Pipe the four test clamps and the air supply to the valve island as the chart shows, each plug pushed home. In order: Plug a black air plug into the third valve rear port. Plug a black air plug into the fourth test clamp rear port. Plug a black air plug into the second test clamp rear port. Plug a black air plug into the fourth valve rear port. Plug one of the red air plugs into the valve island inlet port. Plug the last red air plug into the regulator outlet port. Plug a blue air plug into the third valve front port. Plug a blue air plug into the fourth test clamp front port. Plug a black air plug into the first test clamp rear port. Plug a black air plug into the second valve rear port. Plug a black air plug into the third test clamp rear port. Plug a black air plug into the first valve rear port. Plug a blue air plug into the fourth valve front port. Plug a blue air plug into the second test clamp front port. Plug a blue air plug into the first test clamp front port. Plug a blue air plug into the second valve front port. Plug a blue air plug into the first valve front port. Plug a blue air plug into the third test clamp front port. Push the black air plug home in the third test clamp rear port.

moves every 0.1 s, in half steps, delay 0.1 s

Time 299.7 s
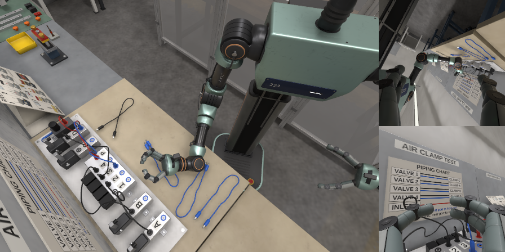C559 R460683313416451476474498597025t500478629i512520631m488520631e529684399 L632678312417534543469536412126t500575645i512426647m488426647e718656357

R490476510523474557500
R489480508525472554500
R487482507526470552500
R485484509528470550500
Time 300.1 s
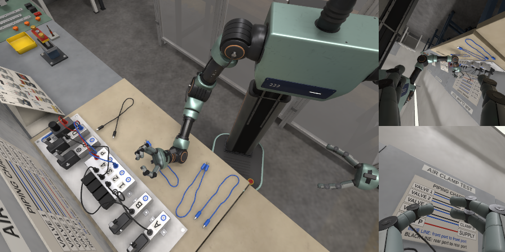C559 R459677314449428453463469588025t500478629i512520631m488520631e514680405 L632678312417534543469536412126t500575645i512426647m488426647e718656357

R485486509530470549500
R485486507532470547500
R485486507532468547500
R487486505533468544500
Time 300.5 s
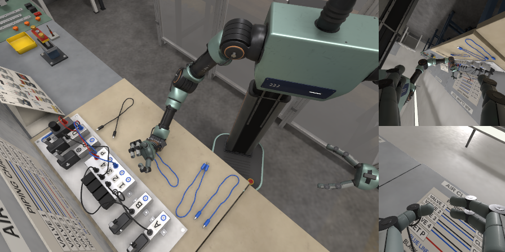C559 R457675314488430430462438569025t500478629i512520631m488520631e498670411 L631678312417534543469536412126t500575645i512426647m488426647e718656357

R487486505535468544500
R485486505535468542500
R485488505537466542500
R484488503537468542500
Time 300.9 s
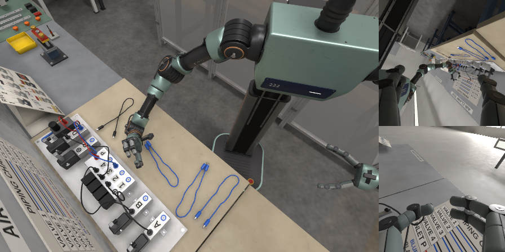C559 R455673315526451417473413542025t500478629i512520631m488520631e483657413 L631678312417535543469536412126t500575645i512426647m488426647e718656357

R484488501539468541500
R484490501541468541500
R484492501543470541500
R484494501542472539500
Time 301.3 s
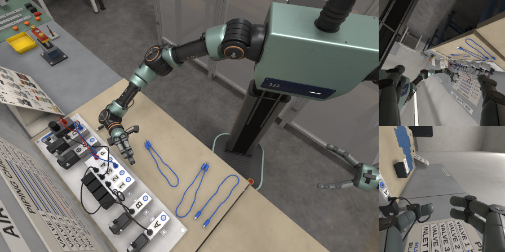C559 R452672315556488418495401511025t500478629i512520631m488520631e472643410 L631678312417535543469536412126t500575645i512426647m488426647e718656357

R482498502546474538500
R482502502548478539500
R482508502550482539500
R484512501551486541500
